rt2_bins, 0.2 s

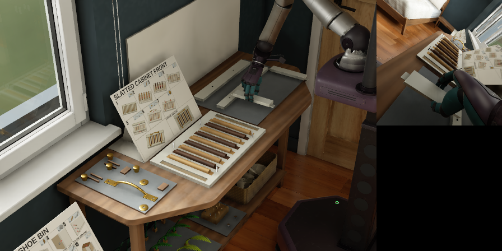R 475 14 74, 0 2 -100, -2 100 2, 36, tips 15 22 124, 23 72 126, 7 72 125, -10 43 56, -22 42 51. Base. Camera -543 1997 1382, 48 -69 -55, -83 -56 -1

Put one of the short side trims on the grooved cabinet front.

0 127 166 128 128 128 128 200 128 128 128 128 128 128 128 128 128 128 128 128 128 128 128 128 128 128
